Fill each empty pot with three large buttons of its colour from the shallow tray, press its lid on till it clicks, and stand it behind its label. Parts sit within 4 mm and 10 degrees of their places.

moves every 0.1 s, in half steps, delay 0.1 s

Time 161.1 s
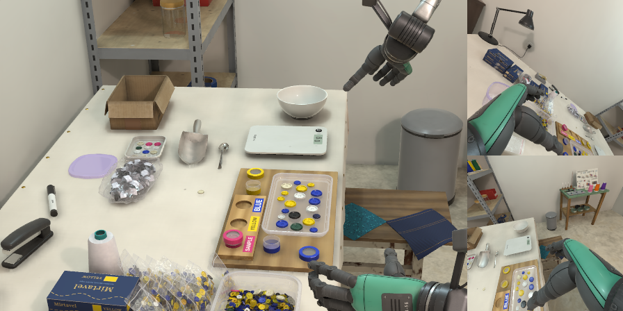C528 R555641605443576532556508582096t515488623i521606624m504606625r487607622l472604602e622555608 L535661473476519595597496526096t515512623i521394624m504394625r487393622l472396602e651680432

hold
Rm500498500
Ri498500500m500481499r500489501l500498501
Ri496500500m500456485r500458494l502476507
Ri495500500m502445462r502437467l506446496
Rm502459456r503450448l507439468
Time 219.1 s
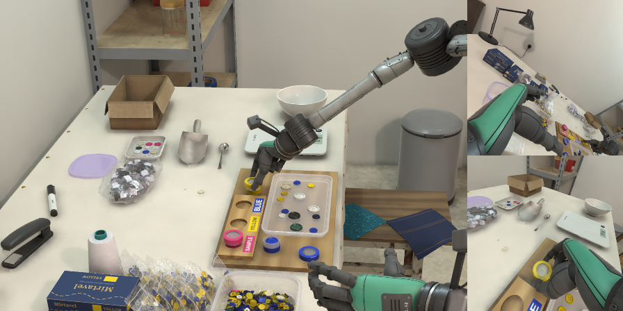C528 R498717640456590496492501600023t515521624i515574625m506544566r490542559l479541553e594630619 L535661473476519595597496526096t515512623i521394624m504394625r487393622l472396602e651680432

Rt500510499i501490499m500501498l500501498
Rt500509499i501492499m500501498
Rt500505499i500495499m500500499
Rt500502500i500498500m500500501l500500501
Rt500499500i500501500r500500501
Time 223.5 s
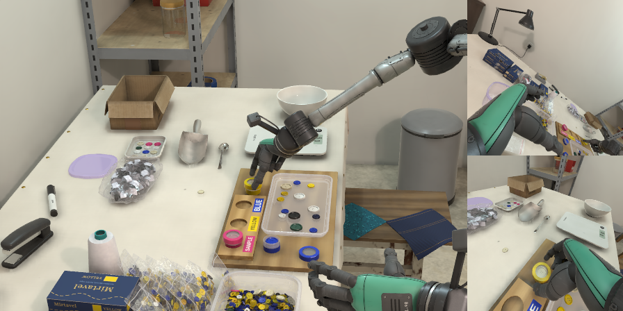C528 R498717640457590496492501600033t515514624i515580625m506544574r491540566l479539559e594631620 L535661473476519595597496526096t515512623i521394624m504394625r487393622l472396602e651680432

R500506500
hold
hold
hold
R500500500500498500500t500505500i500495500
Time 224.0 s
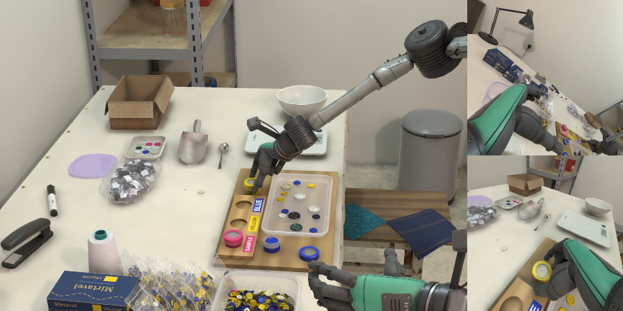C528 R498718640456590496492501600033t515514624i515580625m506544574r491540566l479539559e594631619 L535661473476519595597496526096t515512623i521394624m504394625r487393622l472396602e651680432

R500500500500496500500
Rt500505500i500495500
R502500500500498500500t500504500i500495500
Rt500504500i500495500
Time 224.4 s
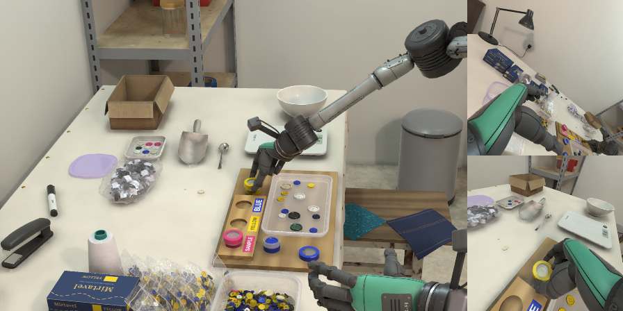C528 R498718640457590495490501599026t515519625i515575625m506544574r491540566l479539559e595631619 L535661473476519595597496526096t515512623i521394624m504394625r487393622l472396602e651680432

Rt500500499i500499500
R500500500t501504499i501496499m500500499
R500498500t501509498i501491498m500500497r500500497l500500498
R500492500500502500500t501512498i501489498
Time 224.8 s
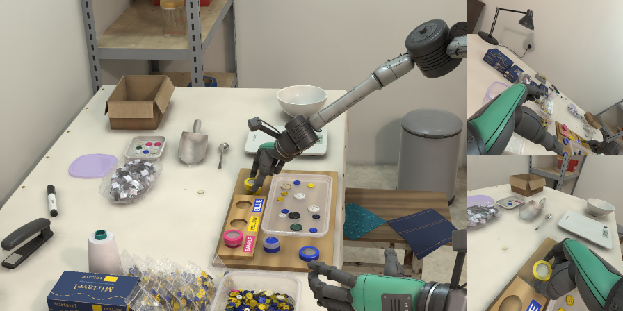C528 R498718640457590495489501599024t515519624i515573625m507544573r491540565l479539559e595631620 L535661473476519595597496526096t515512623i521394624m504394625r487393622l472396602e651680432

R500482498500504500500m500500497l501500497
R500472488500502500500m500500497r500500497
R498466473500498500500i501489498m500500497l501501498
R498472451500494500500m500500497r499500497l500500498
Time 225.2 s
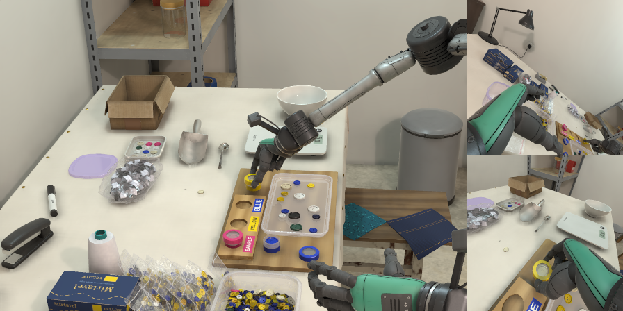C528 R498713638456590495490501600023t515520624i515573625m507544569r491540561l479539556e596629621 L535661473476519595597496526096t515512623i521394624m504394625r487393622l472396602e651680432

R500486429500492500500m500500497r499500497l500500498
R498496416500490500500
R499498413500490500500m500500497r500501497l500501498e485498491
R499500413500490500500
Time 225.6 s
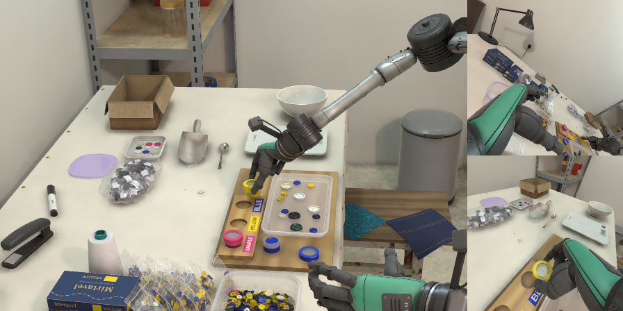C528 R498711621457590493484500599023t515520624i515573625m507544566r490540558l479540553e595628621 L535661473476519595597496526096t515512623i521394624m504394625r487393622l472396602e651680432

R498500415500490500500
R501500425500492500500t500511498m500501498r500501499l500501499
R501500437500492500500
R500500453500492500500
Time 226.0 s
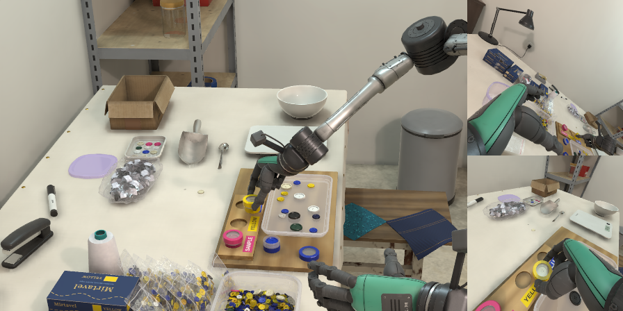C528 R498711603457590490477500597024t515520624i515573625m507545563r490541557l478541552e592629618 L535661473476519595597496526096t515512623i521394624m504394625r487393622l472396602e651680432

R499500469498494500500r500501499l500501499
R501500484498496500500
hold
hold
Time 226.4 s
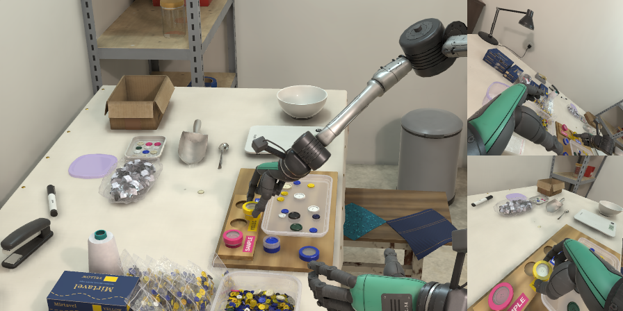C528 R498711600458590488475501597024t515520624i515573625m507545563r490542556l478542551e591630617 L535661473476519595597496526096t515512623i521394624m504394625r487393622l472396602e651680432

hold
R483502503
R469504505
R465506504
R469508505
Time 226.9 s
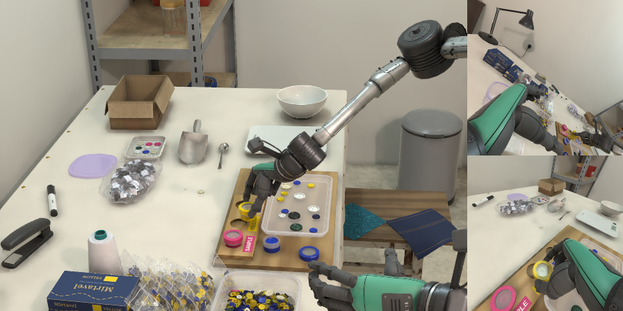C528 R492712601458590488474501597024t515520624i515573625m507545563r490542556l478542551e588631615 L535661473476519595597496526096t515512623i521394624m504394625r487393622l472396602e651680432

R479512503
R492512501
R498512500
R500510502
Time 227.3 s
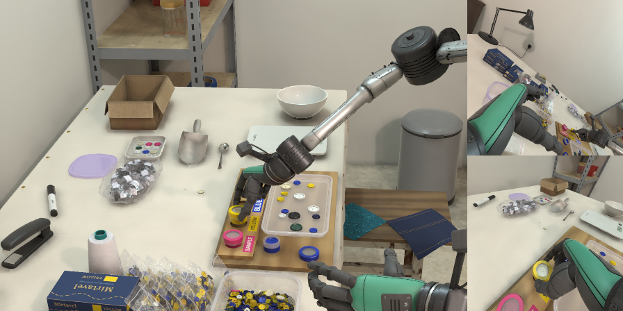C528 R490715601458590488474501597024t515520624i515573625m507545563r490542556l478542551e586633612 L535661473476519595597496526096t515512623i521394624m504394625r487393622l472396602e651680432

R502508500
R502506500
R500506500
R500506500
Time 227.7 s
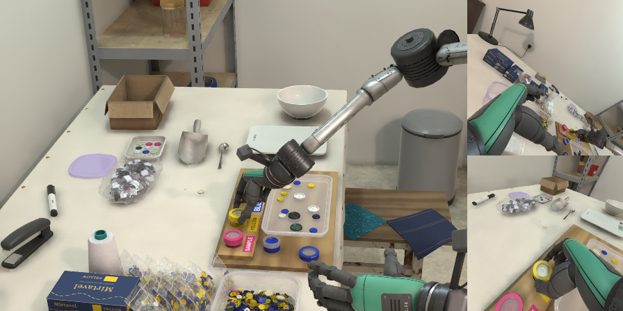C528 R490717602458590488474501597024t515520624i515573625m507545563r490542556l478542551e586633611 L535661473476519595597496526096t515512623i521394624m504394625r487393622l472396602e651680432

hold
hold
R500500500
hold
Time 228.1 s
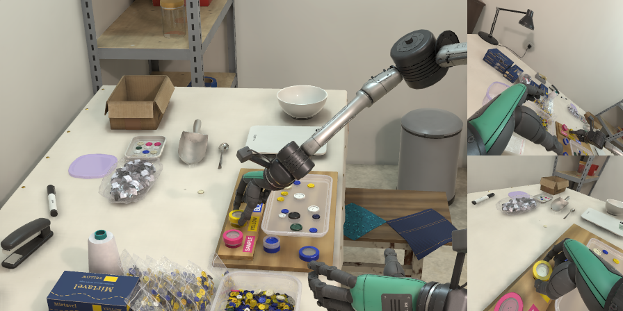C528 R490717602458590488475501597024t515520624i515573625m507545563r490542556l478542551e586634611 L535661473476519595597496526096t515512623i521394624m504394625r487393622l472396602e651680432

Rt500508499i501492499r500501500
R500500500500498500500t500503500i501497500
R500500500500496500500t500499500i500501500r500499500
Rt500499500i500501500r500499500
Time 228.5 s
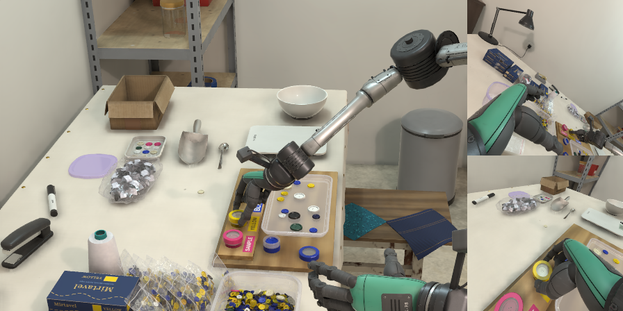C528 R490717602458590488474501596025t515519624i515573625m507545563r490543556l478542551e586634611 L535661473476519595597496526096t515512623i521394624m504394625r487393622l472396602e651680432

Rt500498500i500502500
Rt500498500i500502500
R500498500t500496500i500505500m500500502r500500501l500499501
R500486500500502500500m500499506r500498503
R502474498500504500500t500497500m500498507r500499506l500499504
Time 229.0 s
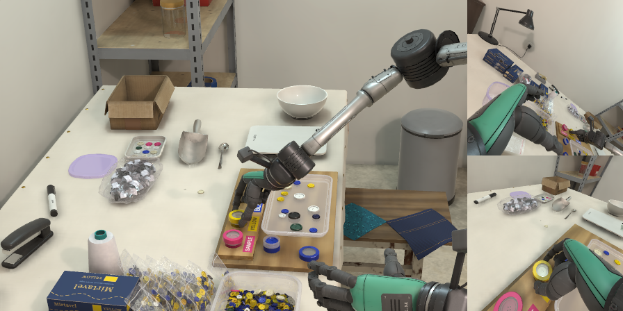C528 R490716602458590488473501596032t515515624i515578625m507544565r490541557l478541552e586633612 L535661473476519595597496526096t515512623i521394624m504394625r487393622l472396602e651680432

R516466487500500498500m500499507r500499504l501497505
R535466473502494498500i500501500m500500505r499501505l501498506
R556478457503490496500m500500504
R572492445501488496500r500501503
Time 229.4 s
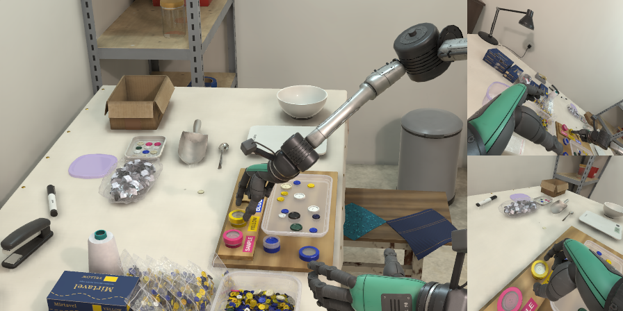C528 R495710598459590488472500596033t515514624i515580625m507543572r490541563l479539557e590630616 L535661473476519595597496526096t515512623i521394624m504394625r487393622l472396602e651680432

R579500440501488496500r500500502l500500502
R581502441503486494500e521492518
R579506438503486494500r500499501e512494510
R577512440501488496500
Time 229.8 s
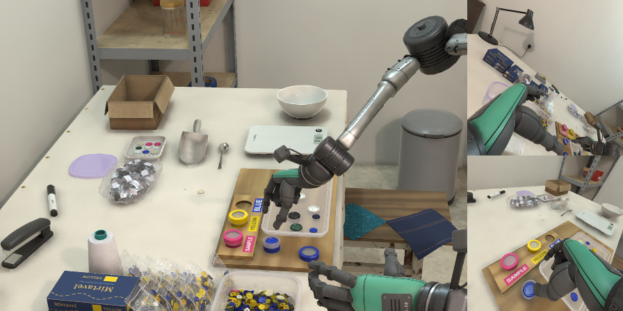C528 R512710585463592486462499593033t515514624i515580625m507543574r490541565l478539560e594628620 L535661473476519595597496525096t515512623i521394624m504394625r487393622l472396602e651680432

R568520449501488496500
R553522460501486494500
R538520470501488496500
R526514480501492496500
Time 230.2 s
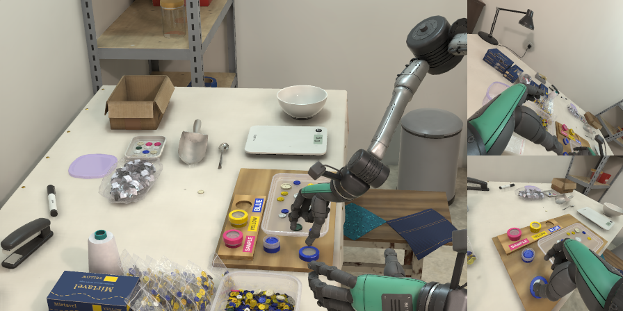C528 R526715574468593483453500588033t515514624i515580625m507543574r490540566l478539560e596630620 L535661473476519595597496526096t515512623i521394624m504394625r487393622l472396602e651680432

R512508490
R505502497500498500500
hold
hold
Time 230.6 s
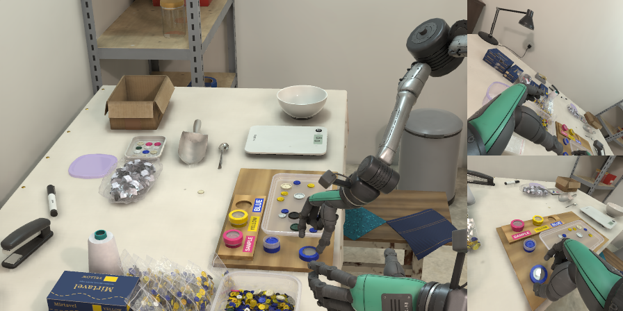C528 R527716572468593483451500587033t515514624i515580625m507543574r490540566l478539560e596631620 L535661473476519595597496526096t515512623i521394624m504394625r487393622l472396602e651680432

R498510500
R496520499
R496524497
R498522500
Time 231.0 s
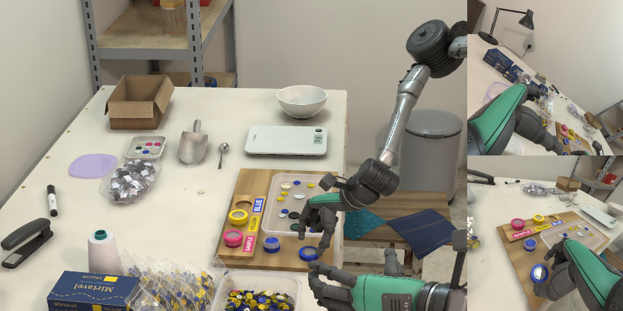C528 R527719572469593483452500587033t515514624i515580625m507543574r490540566l478539560e595632619 L535661473476519595597496526096t515512623i521394624m504394625r487393622l472396602e651680432

R500516500
R500510500
hold
hold
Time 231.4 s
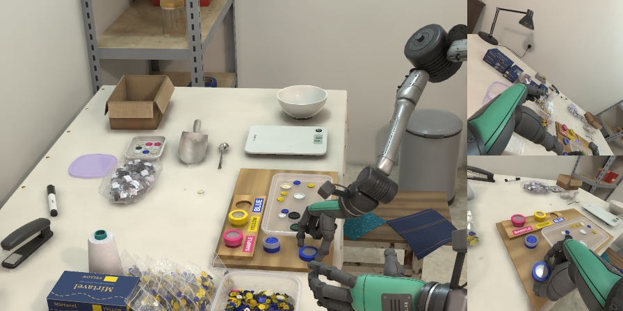C528 R527722572468593483451500587033t515514624i515580625m507543574r490540566l478539560e594634618 L535661473476519595597496526096t515512623i521394624m504394625r487393622l472396602e651680432

hold
R502500502500500498500
R502502502
R500504502
R500500500
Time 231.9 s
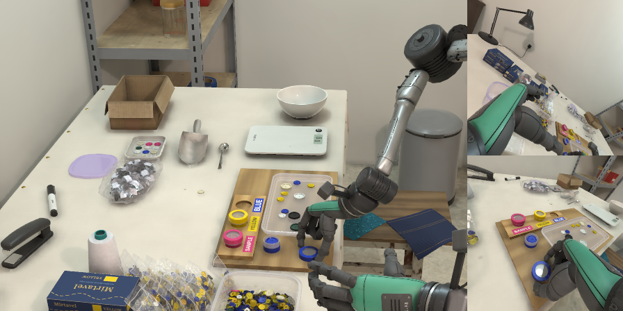C528 R527722572469594483451500587033t515514624i515579625m507543574r490540566l478539560e594634618 L535661473476519595597496526096t515512623i521394624m504394625r487393622l472396602e651680432

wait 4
Ri500501500
Rt500503500i500497500
R500500500500504500500t500505500i500495500
hold
Rt500504500i500495500
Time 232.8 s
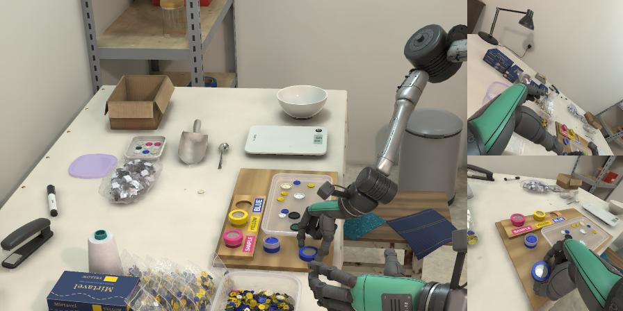C528 R527722572469594483453500588028t515517624i515576625m507543574r490540566l478539560e594634618 L535661473476519595597496526096t515512623i521394624m504394625r487393622l472396602e651680432

R502500500500502500500t500504500i500495500
hold
Rt500501500i500499500
Rt501505499i501495499m500500499r500500499l501500499
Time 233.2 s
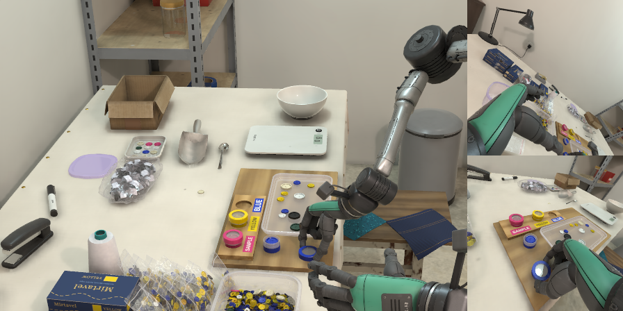C528 R527722572469594484454500589024t515520624i515574625m507543573r490540565l479539559e594634618 L535661473476519595597496526096t515512623i521394624m504394625r487393622l472396602e651680432

Rt501509498i501490498m500500497r500500497l501500497
Rt501510498i501489498
R500498500t501511498i501488498m500500497r500500497l501500497
R500492500500496500500m500500497r500500497l501501497
R498484500m500500497
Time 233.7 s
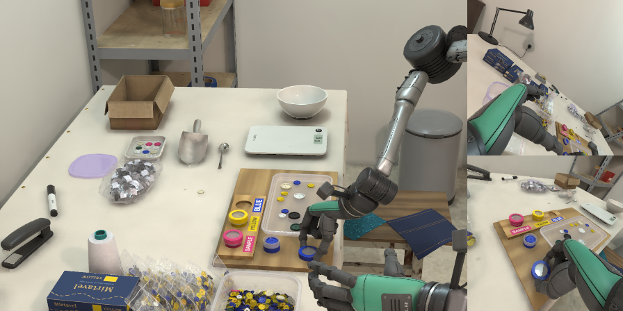C528 R527721572469594483452500588023t515520624i515573625m507543569r490540561l479539555e594634618 L535661473476519595597496526096t515512623i521394624m504394625r487393622l472396602e651680432

R495472503t500507499i501493499m500500497r500500497l500500498
R488464508t500504500i501496500m500500497r500501497l500500498
R471466517498502500500m500501498r500501498l500501499
R457472525i500495499r500502500
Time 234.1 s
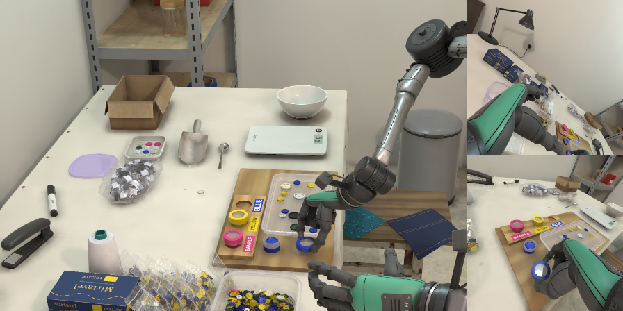C528 R524715574469594483453500588024t515520624i516573626m507543566r490541558l479540553e595631620 L535661473476519595597496526096t515512623i521394624m504394625r487393622l472396602e651680432

R455478527500502500500
R461486526500504500500
R469492517
R480496511
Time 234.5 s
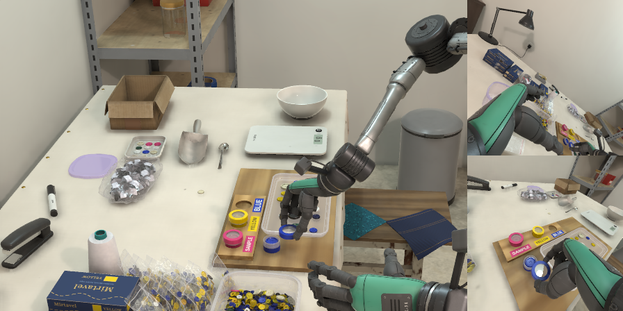C528 R515712580469594483454501589024t515519624i515573625m507544566r490542559l479541553e594629620 L535661473476519595597496526096t515512623i521394624m504394625r487393622l472396602e651680432

R491496507
hold
hold
R498502500
R488504498
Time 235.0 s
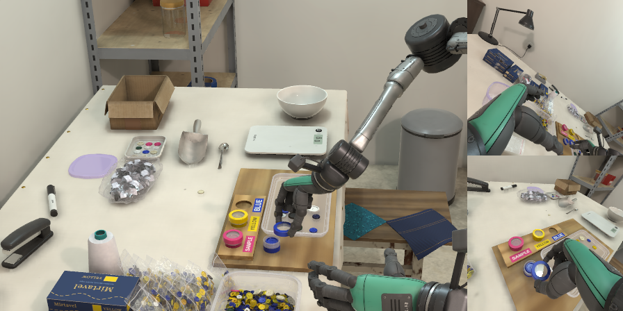C528 R514711580469594483454501589024t515519624i515573625m507544566r490542559l479541553e594629620 L535661473476519595597496526096t515512623i521394624m504394625r487393622l472396602e651680432

R476506496
R472508497
R474510498
R484512497
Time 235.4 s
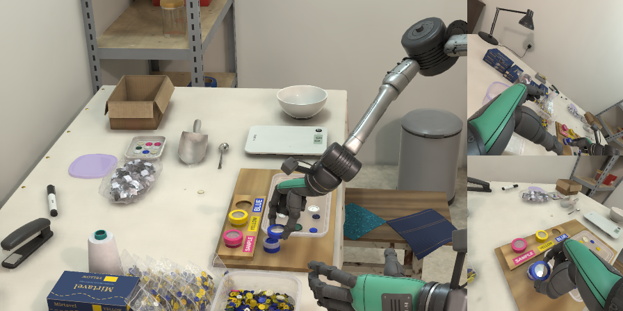C528 R510713580469594483454501589024t515519624i515573625m507544566r490542559l479541553e591630617 L535661473476519595597496526096t515512623i521394624m504394625r487393622l472396602e651680432

R492512499
R498510502
R500510500
R500510498
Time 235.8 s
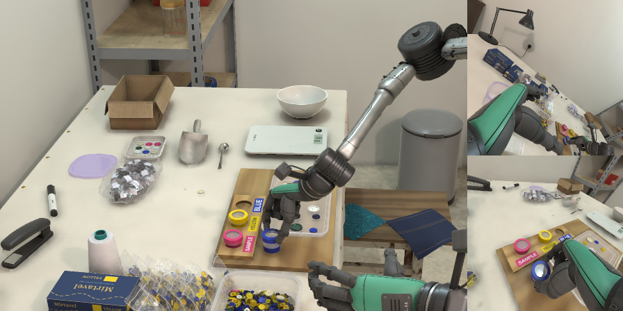C528 R508716580469594483454501589024t515519624i515573625m507544566r490542559l479541553e590632616 L535661473476519595597496526096t515512623i521394624m504394625r487393622l472396602e651680432

R500510500
R500508500
hold
R502500500
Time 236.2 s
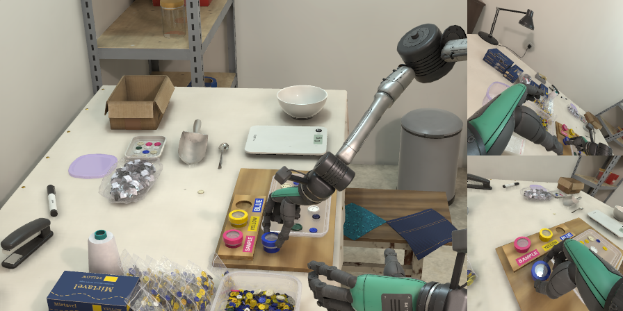C528 R508717580469594483454501589024t515519624i515573625m507544566r490542559l479541553e590632615 L535661473476519595597496526096t515512623i521394624m504394625r487393622l472396602e651680432

Rt500507499i501495500m500500501
Rt500504500i501497500
Rt500501500i500499500m499500500
Rt500499500i499500500m500500499
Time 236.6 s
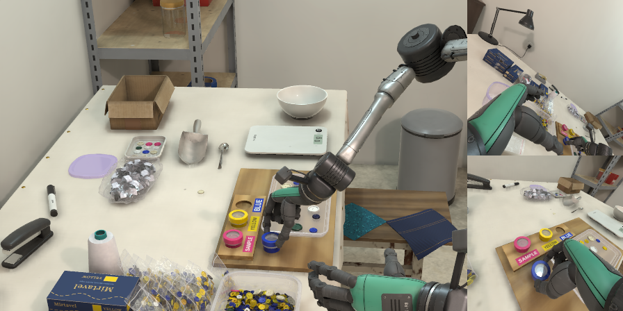C528 R508717580469594483454501589024t515519625i515573625m507544567r490542559l479541553e590632616 L535661473476519595597496526096t515512623i521394624m504394625r487393622l472396602e651680432

Rt500498500i500501500
Rt500498500i500502500
Rt500497500i500503500
Rt500495500i500505500m500500502r500500501l500500501
R500498500t500496500m500499505r500500502l500499502
Rt500498500i500503500m500500506l500498503
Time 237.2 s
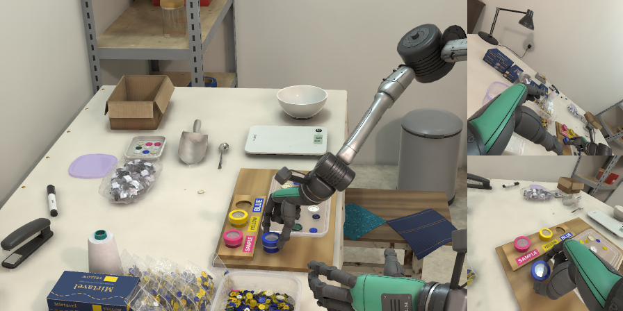C528 R508718580469594483454501589033t515514625i515579625m507544568r490542560l479540554e590632616 L535661473476519595597496526096t515512623i521394624m504394625r487393622l472396602e651680432

Rm500500505r499500502l500498503
Rm500500504r499500502
Rl501500502
R500496500r500500502
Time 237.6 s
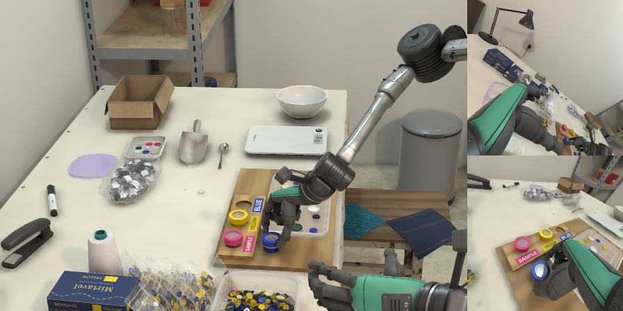C528 R508717580469594483454501589033t515513625i515580625m507543573r490542562l478538557e590632616 L535661473476519595597496526096t515512623i521394624m504394625r487393622l472396602e651680432

R500490500r500500502
R501482496l500500501
R507482485r500499501
R513486474r500499501
